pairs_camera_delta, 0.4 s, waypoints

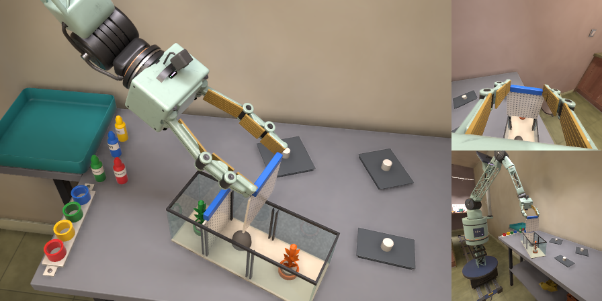R 56 22 733, 77 64 0, -54 65 -54, 93. Base. Camera 1653, 0 -69 -72

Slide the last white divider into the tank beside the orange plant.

position x=+5 y=+66 z=+77 rotation rx=-6.2 ry=+0.5 rz=-3.8 grip=-9 | base forward=+0 left=+0 turn_left=+0.0
